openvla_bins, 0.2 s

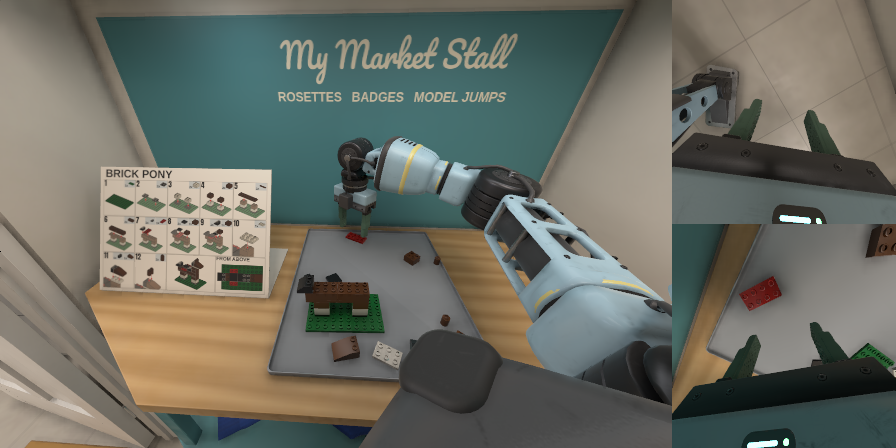R 50 9 650, 1 86 51, 71 35 -61, 70. L -92 1092 175, 23 93 30, -71 37 -60, 60. Base. Head -45 31. Camera 1286, 0 -86 -52

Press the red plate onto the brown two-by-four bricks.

141 123 157 128 106 114 163 128 128 128 128 128 128 140 128 128 128 128 128
